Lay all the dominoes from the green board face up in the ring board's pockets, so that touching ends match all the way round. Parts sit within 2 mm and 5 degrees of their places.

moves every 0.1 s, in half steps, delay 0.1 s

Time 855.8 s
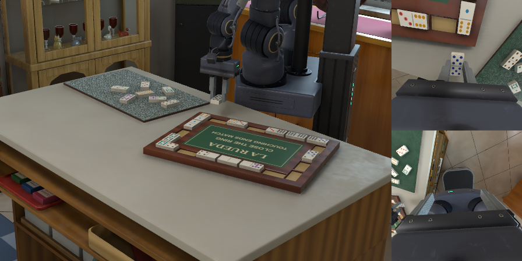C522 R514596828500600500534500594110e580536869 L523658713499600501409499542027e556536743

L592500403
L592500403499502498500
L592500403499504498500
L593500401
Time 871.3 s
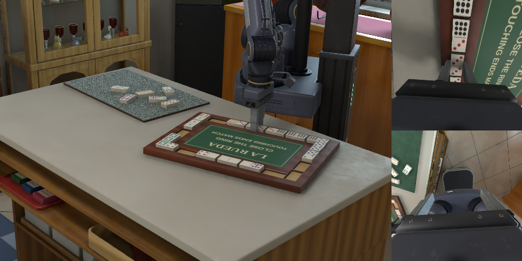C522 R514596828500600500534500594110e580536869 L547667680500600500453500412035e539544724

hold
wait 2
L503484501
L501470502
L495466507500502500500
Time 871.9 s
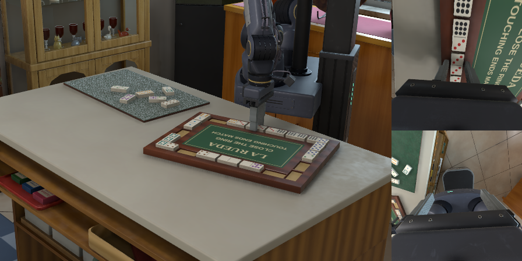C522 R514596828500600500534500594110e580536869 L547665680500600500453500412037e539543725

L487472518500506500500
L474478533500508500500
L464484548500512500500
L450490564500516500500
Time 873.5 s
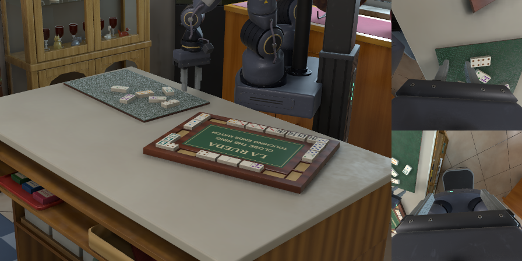C522 R514596828500600500534500594110e580536869 L497659742500600499413500451037e547539734

L435504583502520499500
L446508570501518502500
L459512555501514502500
L471516540501510502500
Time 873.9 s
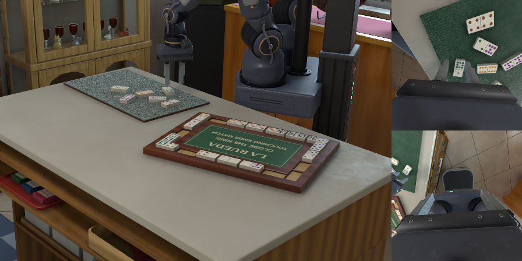C522 R514596828500600500534500594110e580536869 L484660758500600500407500464037e531544729

L482516525501506502500
L491512514500504500500
L496508506
L499504503
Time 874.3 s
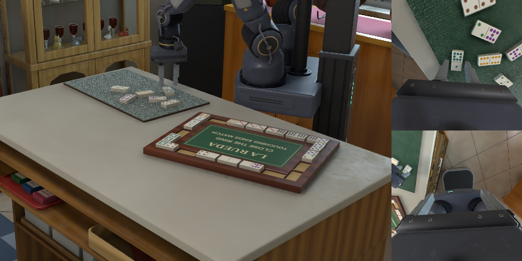C522 R514596828500600500534500594110e580536869 L480663763500600500405500468037e522548728

hold
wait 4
L504498500
hold
hold
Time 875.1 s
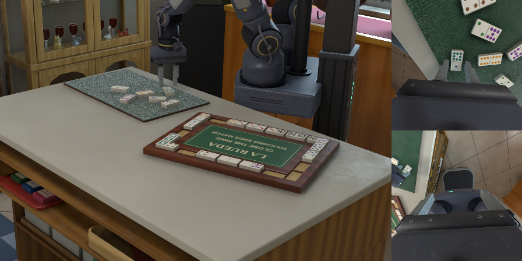C522 R514596828500600500534500594110e580536869 L480664763500600500405500468037e521548728

hold
L502510499
L502522499
L501524502
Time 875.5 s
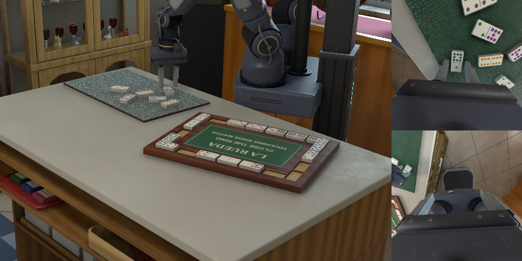C522 R514596828500600500534500594110e580536869 L480665762500600500405500468037e520548728

L501516502501502502500
L502508499
hold
hold
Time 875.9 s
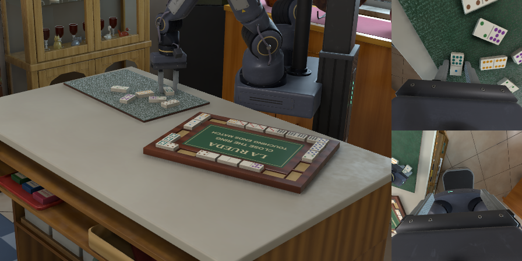C522 R514596828500600500534500594110e580536869 L480669762500600500405500469037e517550728

L503498501500500500478
hold
L503500501
hold
hold
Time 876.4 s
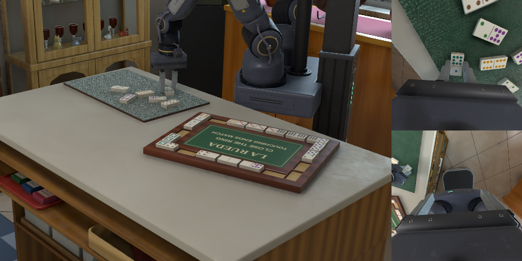C522 R514596828500600500534500594110e580536869 L480669762500600500405500469027e517550728

hold
L501480502
L502460499
L504456491500502500500
L507464478500506500500
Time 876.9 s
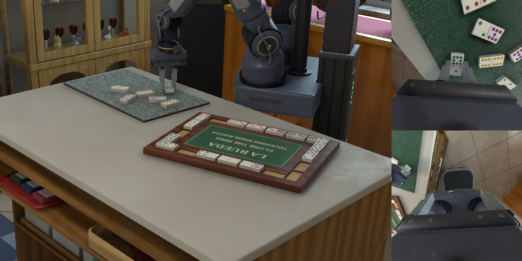C522 R514596828500600500534500594110e580536869 L480665762500600500405500469027e520548728

L508476460500510500500
L510482441500514500500
L512490419500520500500
L516494400500524500500
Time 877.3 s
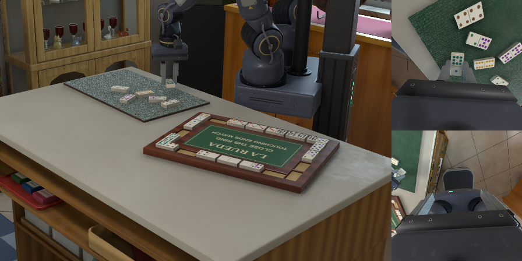C522 R514596828500600500534500594110e580536869 L481659752500600500403500477027e532544728

L518496387500528500500
L520496382497530499500
L521498379497530499500
L522500376500530500500
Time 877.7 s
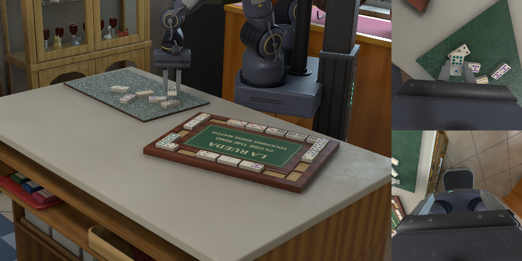C522 R514596828500600500534500594110e580536869 L484659732500600501400500494027e538542728

L520498377500532500500
L519498380498532501500e500510478
L521498379498532501500
L521498379498530501500
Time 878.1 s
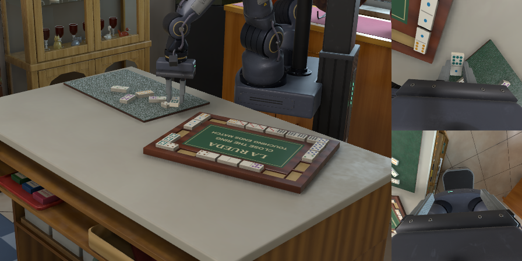C522 R514596828500600500534500594110e580536869 L489659702500600501402500519027e539544724

L517500390498528501500
L518502399499526498500
L515506416499522498500
L511508434498518501500
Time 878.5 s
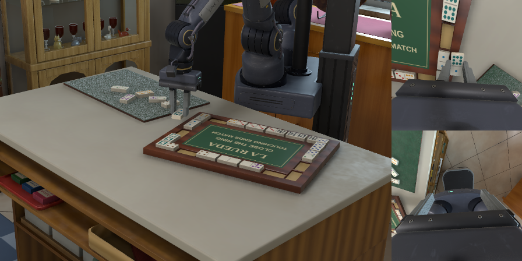C522 R514596828500600500534500594110e580536869 L493659679501600501408500538027e536549716

L509508452498512501500
L508508467498508501500
L504508482
L503506492500502500500
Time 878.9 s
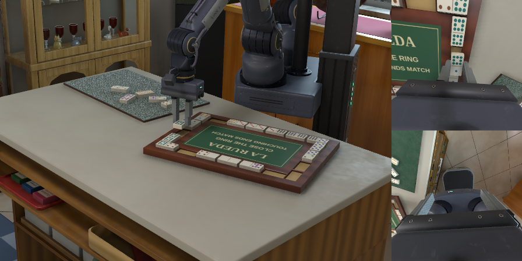C522 R514596828500600500534500594110e580536869 L494661670500600500411500546027e536551713

L503502496500502500500
hold
hold
hold
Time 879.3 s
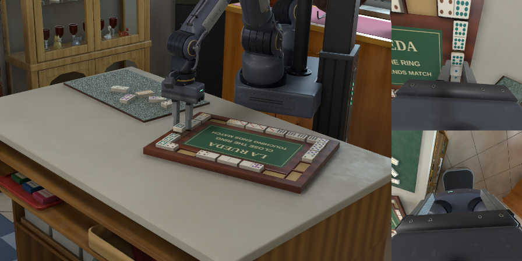C522 R514596828500600500534500594110e580536869 L494662669500600500412500547027e535552712

hold
hold
L502496504
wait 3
L501510502
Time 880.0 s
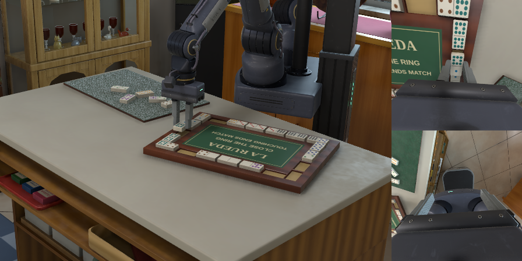C522 R514596828500600500534500594110e580536869 L494662669500600500412500547027e535552712

L501520502
L501518502
L500512500
L501508502
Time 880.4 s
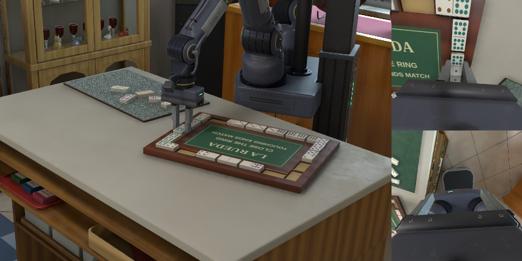C522 R514596828500600500534500594110e580536869 L494666669500600500412500547027e534553710

L501506502
hold
hold
L501500502500500500510
hold
L501498502
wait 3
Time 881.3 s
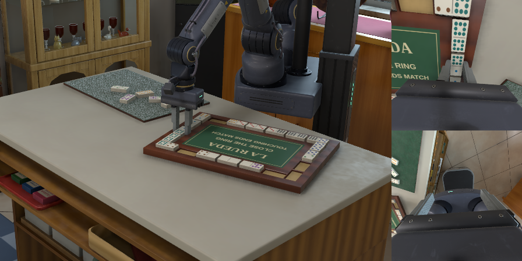C522 R514596828500600500534500594110e580536869 L494667669500600500412500547027e534554710

hold
hold
L503498501
hold
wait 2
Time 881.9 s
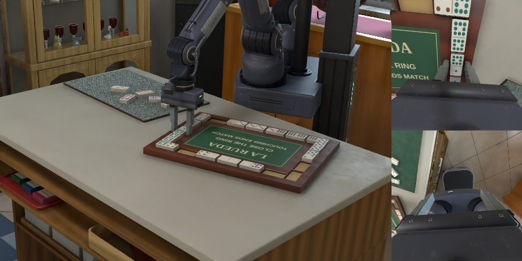C522 R514596828500600500534500594110e580536869 L494667669500600500412500547037e534554710

L503484501
L501470502
L497466511500502500500
L492472524500506500500
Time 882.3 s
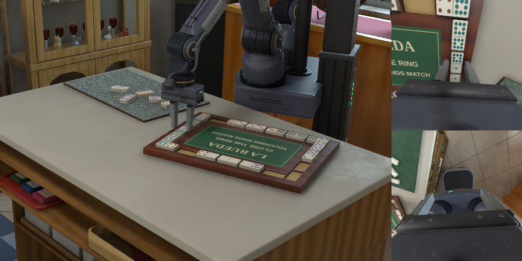C522 R514596828500600500534500594110e580536869 L494663670500600500412500547037e535553711

L484478544500508500500
L478486563500512500500
L470490585500516500500
L462494605500520500500
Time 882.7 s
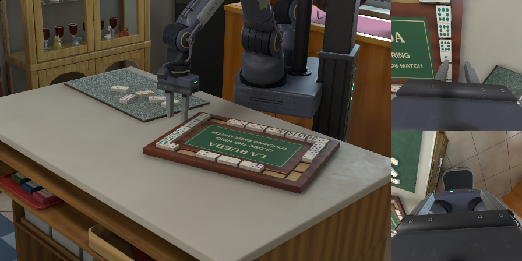C522 R514596828500600500534500594110e580536869 L490659680500600500415500553037e536549716

L457496621500522500500e501488520
L454496625500522500500
L453498628501524502500
L451498631501524502500
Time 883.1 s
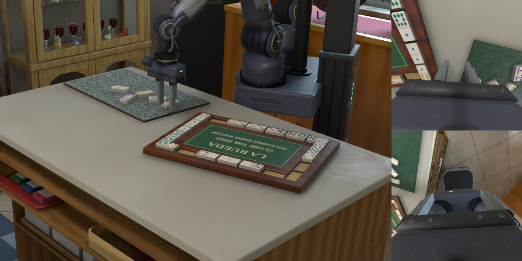C522 R514596828500600500534500594110e580536869 L480659705500600500425501566037e535547721

L454498629502524499500
L455498627502524499500
L455500622501522502500
L460504606500520500500
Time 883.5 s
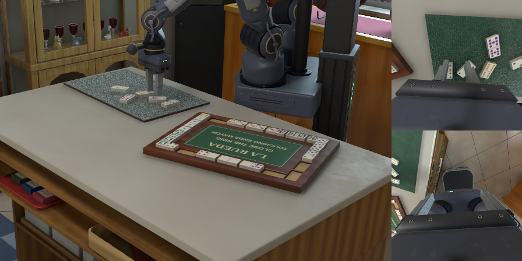C522 R514596828500600500534500594110e580536869 L468659734500600500439500579037e526549722

L467508593500518500500
L475512574501514502500e454524499
L482514552501510502500e463522499
L490514532
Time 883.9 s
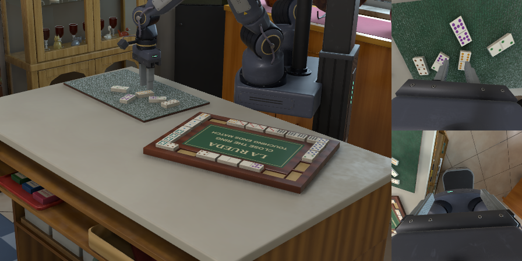C522 R514596828500600500534500594110e580536869 L462661750500600500447500585037e518553723

L495512521500504500500
L498508510
L500504504
hold
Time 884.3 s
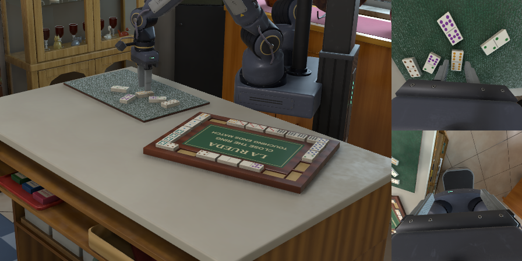C522 R514596828500600500534500594110e580536869 L461664753500600500449501586037e513555723

L503498501
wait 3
L503510501
L503520501
L503522501
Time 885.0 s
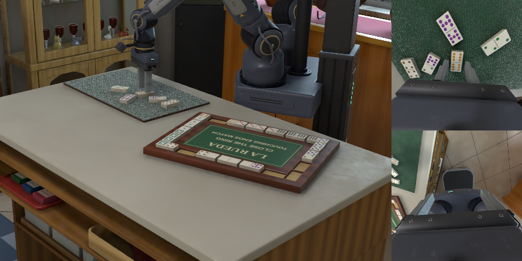C522 R514596828500600500534500594110e580536869 L461665753500600500449500586037e513556723

L502518499
hold
L503502501
hold
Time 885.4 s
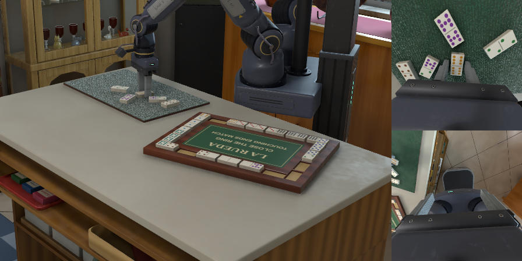C522 R514596828500600500534500594110e580536869 L461669753500600500449500586037e510557723

L503498501500500500478
hold
hold
L501500502
hold
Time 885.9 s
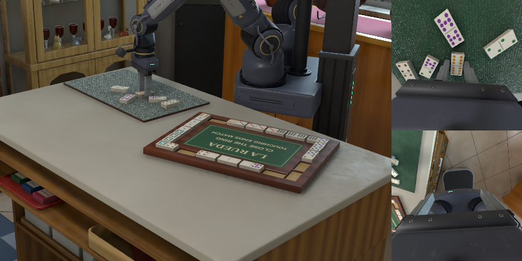C522 R514596828500600500534500594110e580536869 L461669753500600500449500586027e510557723

hold
hold
hold
L503478501
L504460498
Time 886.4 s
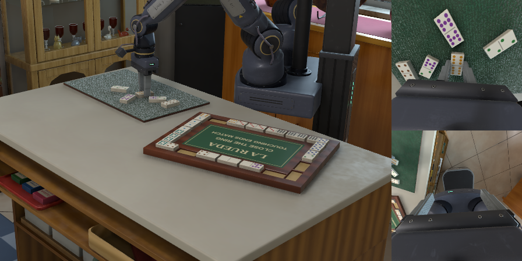C522 R514596828500600500534500594110e580536869 L461667753501600500449500586027e511557723

L510456493501504502500
L520468485500508500500
L533476472500514500500
L543482457500522500500
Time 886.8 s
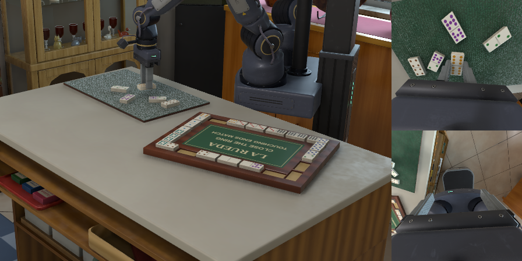C522 R514596828500600500534500594110e580536869 L463661751500600500453500588027e516553723

L561488439500530500500
L575492428500536500500
L584496419500540500500
L588498414499542498500
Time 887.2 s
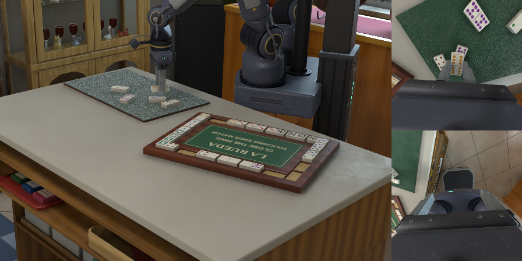C522 R514596828500600500534500594110e580536869 L477659738500600500474499597027e530547723

L592498412499544498500
L593498409500546500500
L593498409500546500500
L592498412498546501500
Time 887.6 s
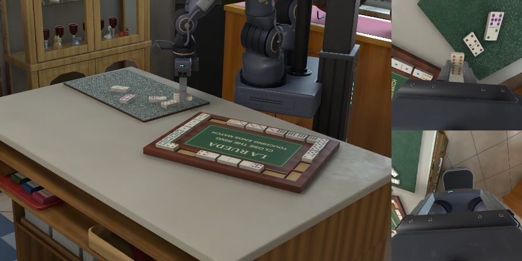C522 R514596828500600500534500594110e580536869 L496659719500600501505499600027e543540730

L586500418497544499500
L577502427499540498500
L565504438499534498500
L552508448500526500500
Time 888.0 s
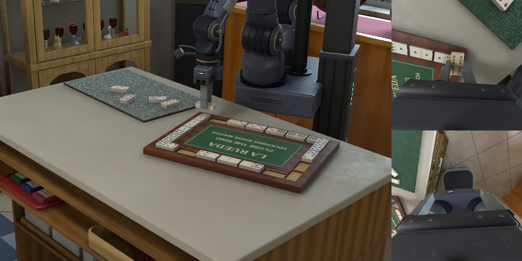C522 R514596828500600500534500594110e580536869 L513659702500600500534500594027e547538735

L537510463500518500500
L526510476498514501500
L514508488
L509506495499504498500
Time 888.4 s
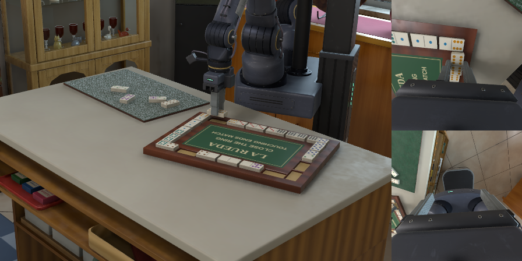C522 R514596828500600500534500594110e580536869 L520661695500600500546500589027e545539733

hold
hold
hold
L503508501
L503518501
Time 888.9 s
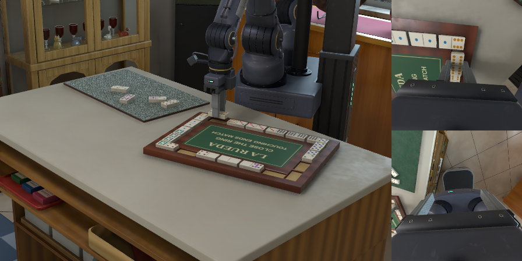C522 R514596828500600500534500594110e580536869 L520662694501600500547500589027e545540732

L503520501
L501514502
L501508502
L503506501
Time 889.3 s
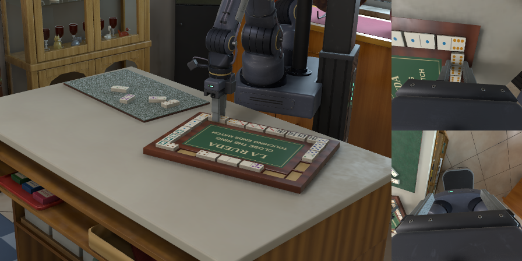C522 R514596828500600500534500594110e580536869 L520666694501600500547500588027e543541729

hold
hold
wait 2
L501500502500500500510
L501498502
